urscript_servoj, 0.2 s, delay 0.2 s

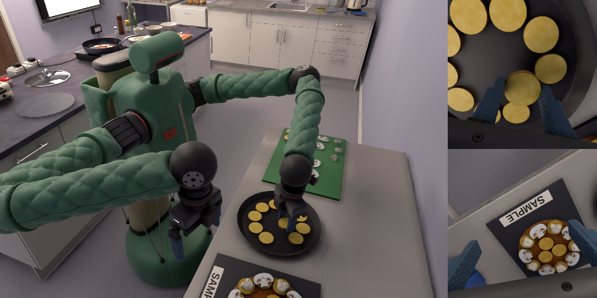R joints 136 71 -113 108 -70 105 -139, 643 -492 223, 0 0 -100, 8 100 0, 110. L joints 109 8 -102 86 109 -83 -52, 751 -197 56, 0 1 -100, 79 -61 -1, 43. Torso joints 485. Camera 921 -825 775, -44 69 -58, 84 54 1
servoj([2.3736, 1.2361, -1.9737, 1.8771, -1.2271, 1.8370, -2.4228]) # right
rq_move(0) # right
servoj([1.9067, 0.1330, -1.7785, 1.5081, 1.9099, -1.4442, -0.9120]) # left
rq_move(156) # left
set_torso([0.485])

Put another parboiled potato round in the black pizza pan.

servoj([2.3744, 1.2347, -1.9731, 1.8780, -1.2258, 1.8373, -2.4206]) # right
servoj([1.8792, 0.0573, -1.7738, 1.4201, 1.8992, -1.4378, -0.9544]) # left
rq_move(162) # left
